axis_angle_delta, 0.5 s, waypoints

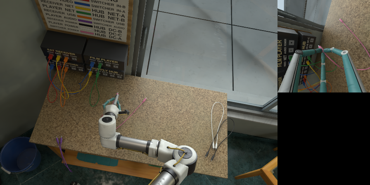R 640 -109 212, 77 0 -64, -62 27 -74, 5, tips 0 -13 199, 7 1 199, -7 1 199. Base. Camera 99 -202 1419, 45 -3 -89, 11 -99 8

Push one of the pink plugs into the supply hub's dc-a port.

position: -0.6 9.4 -1.9; rotation: 0.59 -0.25 0.77 9.5; gripper: 0.2; thumb: 0.0 -0.1 0.0; index: -1.2 -0.1 -0.4; middle: 1.2 -0.1 -0.4
base: 0.0 0.0 0.0
